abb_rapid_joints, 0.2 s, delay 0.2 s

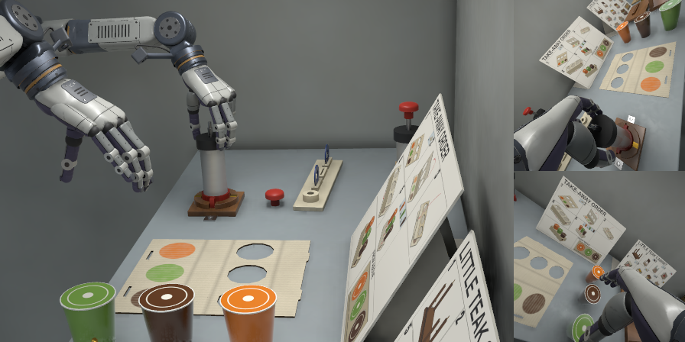R joints 110 12 -87 112 -106 96 -81, 446 59 251, 0 0 -100, 100 0 0, 96, tips 15 -12 123, 21 106 124, 4 106 125, -13 107 122, -28 104 102. L joints 86 101 -85 96 115 -63 -43, 417 543 144, -1 0 -100, -85 53 1, 67, tips 15 -6 124, 24 -87 126, 6 -88 125, -10 -40 63, -21 -39 57. Torso joints 678. Base. Camera 942 -838 614, -28 89 -35, 96 28 -7
T_ROB_R: MoveAbsJ [109.5,11.6,-86.6,112.4,-105.9,96.2,-80.6], vmax, fine, tool0;
T_ROB_R: g_MoveTo 96.0;
T_ROB_R: Set_thumb [14.9,-12.0,123.1];
T_ROB_R: Set_index [21.1,105.7,124.2];
T_ROB_R: Set_middle [3.9,106.3,125.3];
T_ROB_R: Set_ring [-12.5,106.7,121.6];
T_ROB_R: Set_little [-28.1,104.4,102.2];
T_ROB_L: MoveAbsJ [85.6,101.4,-84.6,96.2,114.9,-62.8,-42.8], vmax, fine, tool0;
T_ROB_L: g_MoveTo 66.7;
T_ROB_L: Set_thumb [15.1,-5.8,124.3];
T_ROB_L: Set_index [23.6,-87.4,125.6];
T_ROB_L: Set_middle [6.4,-87.7,125.3];
T_ROB_L: Set_ring [-9.7,-39.9,62.8];
T_ROB_L: Set_little [-21.1,-39.0,57.0];
Set_torso [678.0];
Set_base [0.0,0.0,0.0];

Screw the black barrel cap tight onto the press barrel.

T_ROB_R: MoveAbsJ [109.4,11.6,-86.8,112.6,-106.1,96.1,-80.4], vmax, fine, tool0;
T_ROB_L: MoveAbsJ [82.0,106.7,-82.5,113.3,79.7,-53.7,20.9], vmax, fine, tool0;
T_ROB_L: g_MoveTo 67.0;
T_ROB_L: Set_thumb [15.1,-6.5,124.3];
T_ROB_L: Set_index [23.6,-87.7,125.5];
T_ROB_L: Set_middle [6.4,-87.3,125.3];
T_ROB_L: Set_ring [-9.7,-39.9,65.8];
T_ROB_L: Set_little [-21.3,-38.8,59.6];
Set_torso [680.2];
Set_base [0.1,0.0,0.0];
